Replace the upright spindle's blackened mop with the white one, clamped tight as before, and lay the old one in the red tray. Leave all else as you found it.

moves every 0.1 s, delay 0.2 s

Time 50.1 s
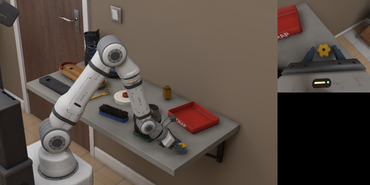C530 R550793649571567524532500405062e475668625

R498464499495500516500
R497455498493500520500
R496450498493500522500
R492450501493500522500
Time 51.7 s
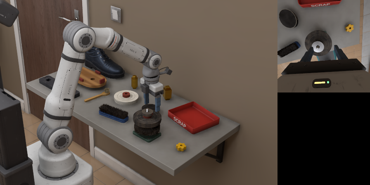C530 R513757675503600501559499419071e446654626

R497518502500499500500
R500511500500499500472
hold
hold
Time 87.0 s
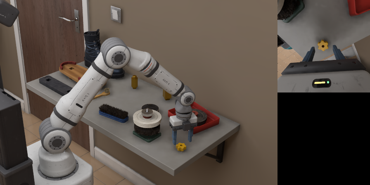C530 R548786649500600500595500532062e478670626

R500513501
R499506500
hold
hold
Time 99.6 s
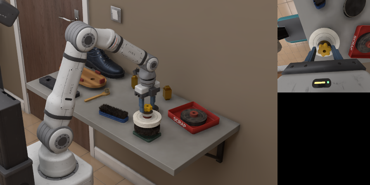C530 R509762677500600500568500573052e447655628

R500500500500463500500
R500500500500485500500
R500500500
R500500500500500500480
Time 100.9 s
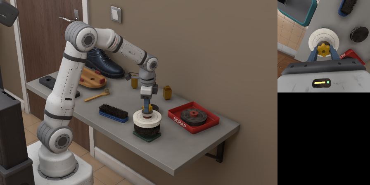C530 R509762678500600500512500599040e447655628

R500500498500555500500
R499500497500556500500
R499500497500556500500
R499500497500555500500
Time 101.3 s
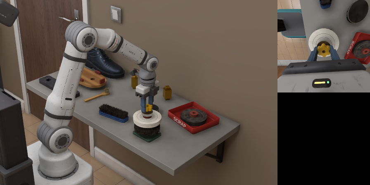C530 R510762678500600500571500571040e448655629

R498500496500555499500
R498500496499556499500
R497500496499556500500
R497500496499556500500
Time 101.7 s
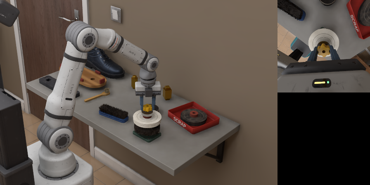C530 R510762678500600500600500498040e448655629

R496500496499556500500
R496500497499556500500
R496500497499555500500
R495500497499555500500
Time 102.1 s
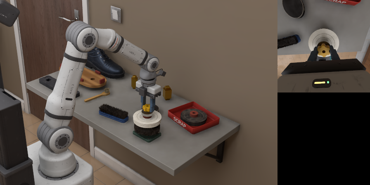C530 R510762678500600501568500426040e448655628

R495500498499556500500
R495500498499556500500
R495500499500555500500
R495500499500555500500
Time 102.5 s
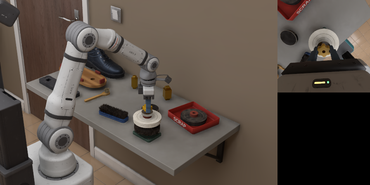C530 R511762678500600500494500400040e448655628

R495500500500556501500
R496500500500556500500
R496500500500555500500
R496500501500555500500
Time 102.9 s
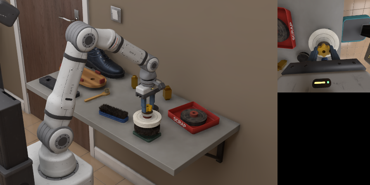C530 R510762677500600500424500435040e448655628

R497500501500556500500
R497500501500556500500
R498499501500554500500
R498499501500537500500
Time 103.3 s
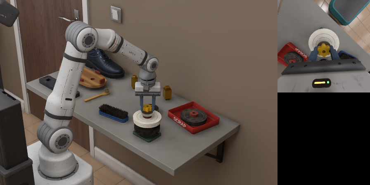C530 R510762677500600500401500510040e448655628

R499499501500516500500
hold
R499499500
R499499500500500500512
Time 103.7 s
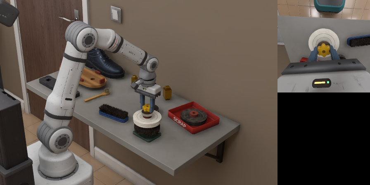C530 R510762677500600500419500559040e448655628

hold
hold
hold
R500500500500499500500
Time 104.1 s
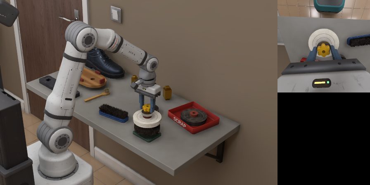C530 R509762677500600500420500559051e447655628

R500500500500482500500
R500500500500461500500
R500500500500449500500
R500500500500446500500
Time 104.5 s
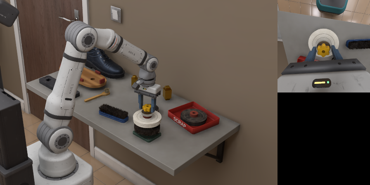C530 R509762677500600500410500544052e447655628

R500500500500445500500
R500500500500445501500
R500500500500445501500
R500500500500446500500
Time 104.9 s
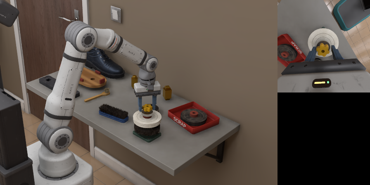C530 R509762677500600500406500467052e447655628

R499500500500446500500
R499499500500445500500
R500500500500445501500
R500500500500445501500
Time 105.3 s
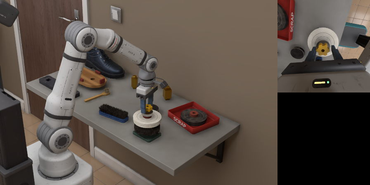C530 R509762677500600500459500409052e447655628

R500500500500446500500
R500499500500446500500
R500499500500445500500
R500500500500445500500
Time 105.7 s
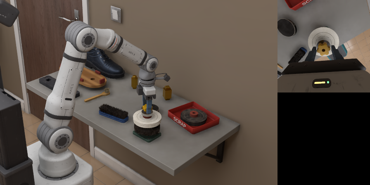C530 R509762677500600500537500407052e447655628

R500500500500445500500
R500500500500446500500
R500500500500446500500
R500500499500445500500
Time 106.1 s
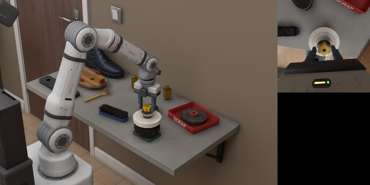C530 R509762678500600500593500463052e447655628

R500500499500445500500
R500500500500445500500
R500500500499446500500
R500500500500446500500
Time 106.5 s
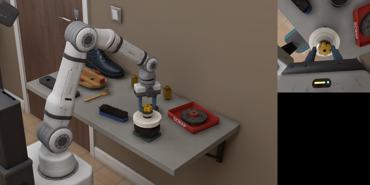C530 R509762677500600500591500541052e447655628

R500500500500445500500
R500499500500447500500
R500499500500463500500
R500500500
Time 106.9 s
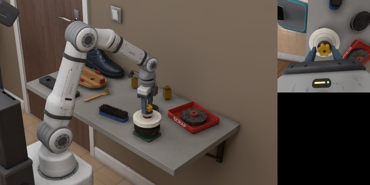C530 R509762677500600500534500594052e447655628

R500500500500497500500
R500500500500500500481
hold
hold
